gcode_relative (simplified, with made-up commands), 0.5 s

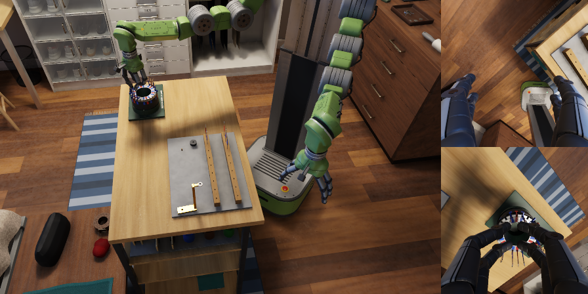R 550 -513 990, -1 -2 -100, -1 -100 2, 9, tips 18 -13 146, 18 13 146, -18 11 145, -18 -11 145. L 654 346 1038, 0 0 -100, 0 -100 0, 126, tips 18 74 147, 18 -74 147, -18 -74 147, -18 74 147. Base. Camera 1329 492 1908, -55 -39 -74, -58 82 0

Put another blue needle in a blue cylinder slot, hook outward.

T1 G91 G1 X-4.5 Y139.3 Z0.3 A0.1 B-0.3 C-32.7 S13.8
T1 M100 (middle) 0.0 0.9 0.3
T1 M100 (ring) 0.0 -1.0 0.3
T2 G91 G1 X-0.2 Y0.5 Z-0.1
